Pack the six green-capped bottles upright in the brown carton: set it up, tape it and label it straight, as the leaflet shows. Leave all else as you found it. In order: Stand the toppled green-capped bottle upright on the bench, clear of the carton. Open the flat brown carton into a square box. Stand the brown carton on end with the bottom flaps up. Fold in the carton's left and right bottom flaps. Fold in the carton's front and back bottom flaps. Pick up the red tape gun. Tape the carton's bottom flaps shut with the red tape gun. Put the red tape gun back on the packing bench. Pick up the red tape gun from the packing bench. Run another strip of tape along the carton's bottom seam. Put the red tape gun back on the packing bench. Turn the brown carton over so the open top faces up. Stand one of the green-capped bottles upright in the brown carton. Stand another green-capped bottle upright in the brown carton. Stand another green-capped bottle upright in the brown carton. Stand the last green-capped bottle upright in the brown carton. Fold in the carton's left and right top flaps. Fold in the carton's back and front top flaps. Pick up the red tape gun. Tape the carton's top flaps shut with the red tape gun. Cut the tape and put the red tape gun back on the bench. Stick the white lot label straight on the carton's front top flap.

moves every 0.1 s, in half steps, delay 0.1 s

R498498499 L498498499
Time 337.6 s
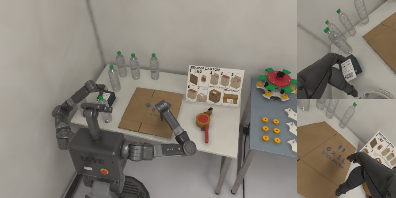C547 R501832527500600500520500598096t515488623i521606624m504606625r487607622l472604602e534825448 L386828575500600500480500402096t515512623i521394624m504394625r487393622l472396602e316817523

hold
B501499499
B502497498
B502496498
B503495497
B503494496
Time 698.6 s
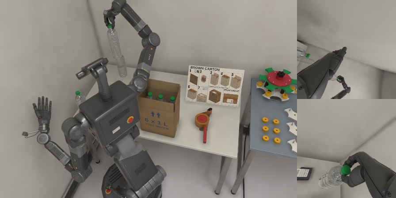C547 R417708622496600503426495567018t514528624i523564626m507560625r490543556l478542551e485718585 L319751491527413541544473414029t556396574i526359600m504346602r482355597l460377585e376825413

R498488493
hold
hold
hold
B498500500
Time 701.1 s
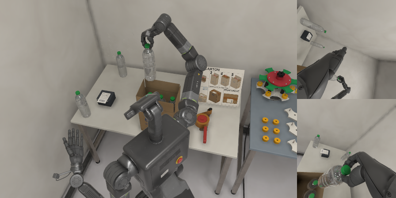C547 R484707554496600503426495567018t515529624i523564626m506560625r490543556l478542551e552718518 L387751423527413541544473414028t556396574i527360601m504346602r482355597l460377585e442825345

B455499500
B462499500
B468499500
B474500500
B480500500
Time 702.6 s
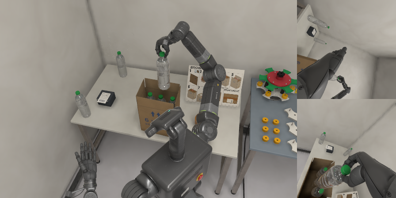C547 R504708534496600503426495567018t514529624i525564625m506560625r490543556l478542551e572718497 L406751403527413541544473414028t556396574i527359601m504346602r482355597l460377585e463825325

hold
R498492490500498500500
R494492482500494500500t504519494i497486496
R491490474500490500500
R486490470500488500500
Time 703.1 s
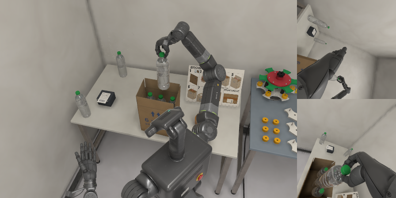C547 R503708532496600503424495565018t514529624i525564625m506560625r490543556l478542551e572718497 L406751403527413541544473414028t556396574i527359601m504346602r482355597l460377585e463825325

R486492467500486500500
R485492469500486500500
R485492469500486500500
R486492470500486500500
R489492475500488500500
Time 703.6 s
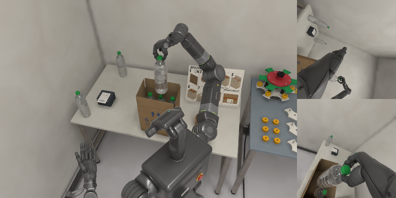C547 R500708525496600503417495556018t515529624i524564626m506560625r490543556l478542551e571719497 L406751403527413541544473414029t556396574i527359600m504346602r482355597l460377585e463825325

R493492481500492500500i497485495m500496499
R495492488
hold
R497490495
hold
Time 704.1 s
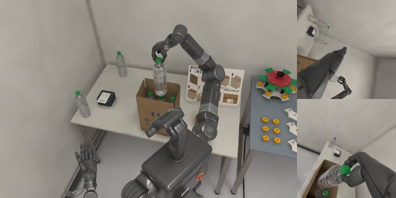C547 R498708522496600503414495550018t515529624i524564626m506560625r490543556l478542551e571719498 L406751403527413541544473414029t556396574i527359600m504346602r482355597l460377585e463825325

R498494496
R500512497500498500500
R500536497500496500500
R500562497500494500500
R498582499500494500500e544546498
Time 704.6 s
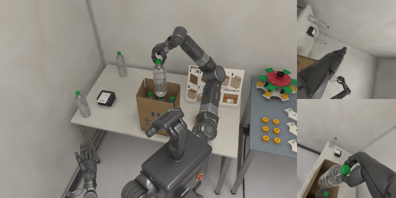C547 R498712521496600503413495549018t515529624i524564626m506559625r490543556l478542551e573722498 L406751403527413541544473414029t556396574i527359600m504346602r482355597l460377585e463825325

R498592499500494500500e546550495
R498592496499492502500e547546490
R498594496499492502500
R498592496500492500500
R498592496498492499500
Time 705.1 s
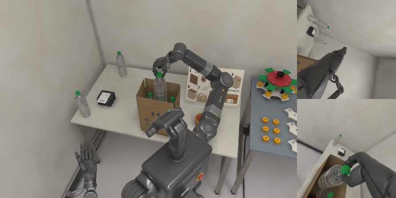C547 R498738522495600502410495543018t515529624i524564626m506559625r490543556l478542551e585734496 L406751403527413541544473414029t556396574i527359600m504346602r482355597l460377585e463825325

R498590496500492500500
R500590497500494500500
R500592497500494500500
R500590497500494500500
R498590499500494500500
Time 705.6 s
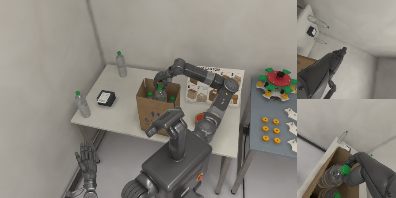C547 R498765521496600502407495537018t515529624i524564626m506559625r490543556l478542551e593743493 L406751403527413541544473414029t556396574i527359600m504346602r482355597l460377585e463825325

R498592499500494500500
R500588497500494500500
R506582492498496496500
R516570487496498489500
R527550481494498482500
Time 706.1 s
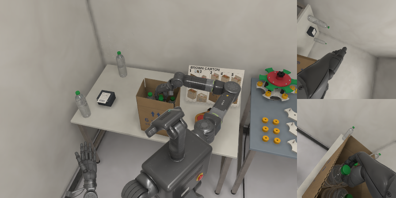C547 R499791521497600501406497533018t515529624i524564626m506559625r490543556l478542551e597747490 L406751403527413541544473414029t556396574i527359600m504346602r482355597l460377585e463825325

R538536474492498475500
R540526474491500474500 Li500500499
R536522476491500474500
R523518482493500481500
R511512491496500489500t501521493m501496499 Li500496495
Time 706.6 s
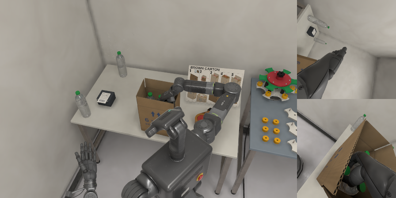C547 R509803515516598495407517531020t516527625i524564626m506560625r490543556l478542551e598748490 L406751403527413541544473414028t556396574i526361602m504346602r482355597l460377585e463825325

R504502495498500493500
hold
Ri498486495m500498500
R498500499
R498506499498500499500t500517495i498489496m500499500
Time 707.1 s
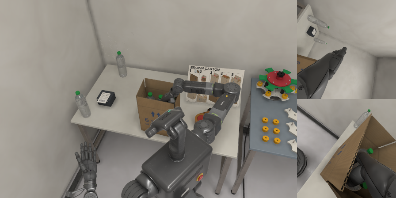C547 R510805514521598493407522531021t516526625i524564626m506559625r490543556l478542551e597748490 L406751403527413541544473414028t556396574i526360601m504346602r482355597l460377585e463825325

Rt500506499i499497499
Rt501500500i500501501m500501501
Rt501500500i500502501m500503501
Rt500500499i500503501m500504501
Rt500499499i500503499m500504500
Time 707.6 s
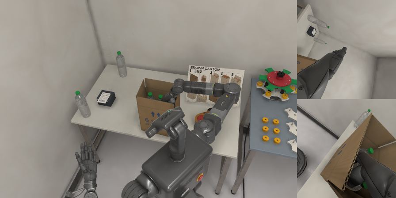C547 R511805514521598493408522531024t516523625i523565626m506559625r490543556l478542551e598748490 L406751402527413541544473414028t556396574i526360601m504346602r482355597l460377585e463825325

Rt500497499i500506499m501509500r500499501l500499501
Rt500492499i500510499m501516500r500497503l500500503
Rt500493500m500513501r500498506l500499503
Rt500496500i500505500m500507500r500500505l501498506
R497494500t500502500r500500504
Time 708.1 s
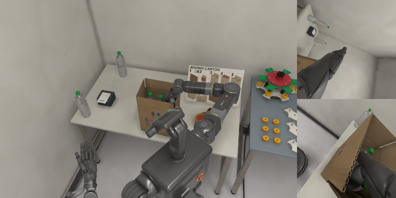C547 R511806514521597493408523531044t515516624i523574625m507575625r490540559l478541553e597748490 L406751402527413541544473414028t556396574i526360601m504346602r482355597l460377585e463825325

R497472500l500500503
R497450500t500503500r500500502l500500502e502486501
R499436502502500501500r500500502l500500502
R499428502502500504500r500500502
R496418505504502511500r500500502
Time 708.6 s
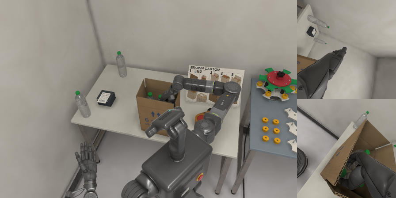C547 R510797514521598493407522531043t515518624i523576625m507576625r490541564l478539559e597746490 L406751402527413541544473414028t556396574i526360601m504346602r482355597l460377585e463824325

R495408509507504516500
R495404512509504521500
R495402512508502522500
R494400513508502522500
R494408513506504521500
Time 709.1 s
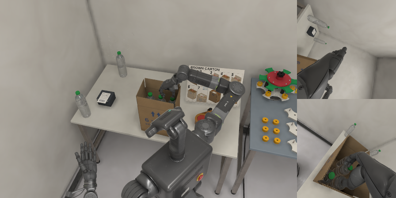C547 R509773517505600499406506534043t515518624i523576625m507576625r490541566l479539560e601744488 L406751402527413541544473414028t556396574i526359601m504346602r482355597l460377585e463824325

R494442508504502514500
R496478502
hold
hold
hold
R497500500
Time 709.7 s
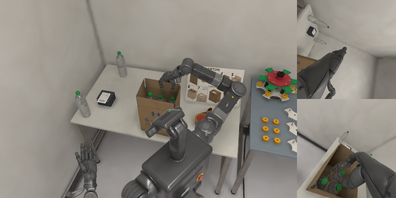C547 R508761519495600502407495535043t515518624i523576625m507576625r490541566l479539560e601743487 L406751402527413541544473414028t556396574i526359601m504346602r482355597l460377585e463824325

R495502503
hold
R496500502
hold
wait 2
B503501500
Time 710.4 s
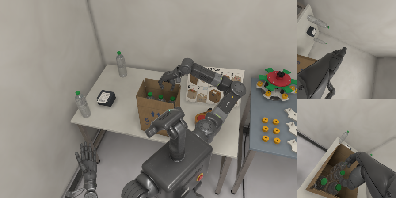C547 R508761519495600502407495535043t515518624i523576625m507576625r490541566l479539560e601743487 L406751402527413541544473414028t556396574i526359601m504346602r482355597l460377585e463824325

B511503500
B522507500
B532510500
B541513500
B548515500
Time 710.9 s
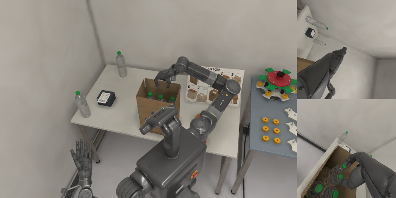C547 R499761525495600502407495535043t515518624i523576625m507576625r490541566l479539560e593743492 L397751408527413541544473414029t556396574i526359600m504346602r482355597l460377585e455824329

B554517500
B559518500
B562519500
B564520500
B564520500
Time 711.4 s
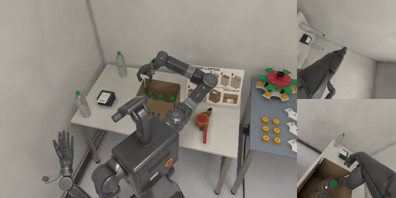C547 R470761541495600502407495535043t515518624i523576625m507576625r490541566l479539560e566743507 L368751424527413541544473414029t556396574i526359600m504346602r482355597l460377585e428824345

B563519500
B559518500
B553517500
B547515500
B540512500
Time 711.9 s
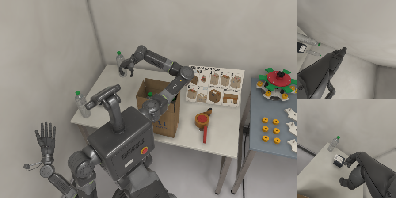C547 R440761558495600501407495535043t515518624i523576625m507576625r490541566l479539560e536743524 L338751441527413541544473414029t556396574i526359600m504346602r482355597l460377585e398824361

B532510500
B521507500
B511504500
hold
hold
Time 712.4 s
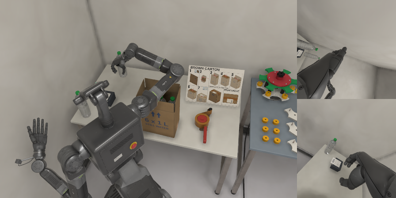C547 R428761564496600501406495535043t515518624i523576625m507576625r490541566l479539560e522743532 L327751447527413541544473414029t556396574i526359600m504346602r482355597l460377585e385824369

hold
hold
hold
hold
hold
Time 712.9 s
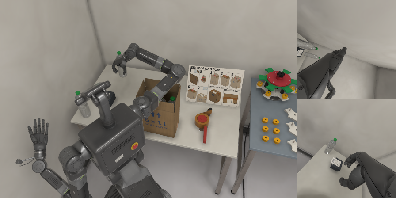C547 R430761564495600502407495535043t515518624i523576625m507576625r490541566l479539560e522743532 L328751447527413541544473414029t556396574i526359600m504346602r482355597l460377585e385824369

R498498499
hold
hold
R454504511500504500500t500497500i500503500m500503500
R414508522500508500500t500493500i500507500m500507500
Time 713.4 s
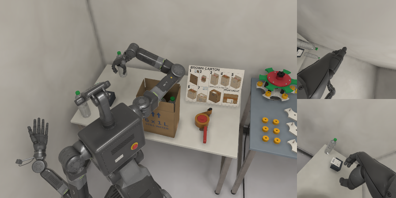C547 R429761564495600502407495536043t515518624i523576625m507576625r490541566l479539560e522743532 L328751447527413541544473414029t556396574i526359600m504346602r482355597l460377585e384824369

R390514525500508500500 Li500500499
R391516523500510500500
R395516519501510498500
R397518513503510500500 Li501496495
R397520507502510501500e413496529
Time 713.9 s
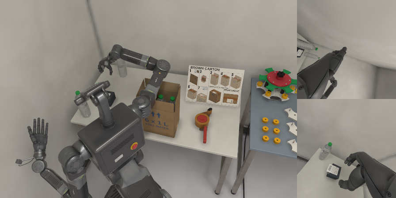C547 R402765570496600502410496543056t515511624i523582625m507583625r490541566l479539560e501743544 L327751447527413541544473414027t556396574i526361603m504346602r482355597l460377585e384824369

R397522502502510501500
R396522499502508501500
R396526496500508500500
R396528493500510500500
R400528489502510501500
